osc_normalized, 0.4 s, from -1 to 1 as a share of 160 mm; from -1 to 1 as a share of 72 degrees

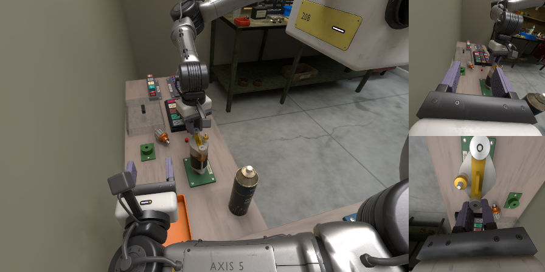R 432 -6 171, 0 0 -100, 97 25 0, 21. L 572 209 268, -12 -99 0, -99 12 0, 62. Base. Camera 542 468 591, -21 -69 -69, -96 27 3

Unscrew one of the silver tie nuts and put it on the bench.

[0.046, 0.040, 0.004, 0.000, 0.001, 0.607, 1.00, 0.000, 0.000, 0.000, 0.000, 0.000, 0.000, -0.32, 0.000, 0.000, 0.000]
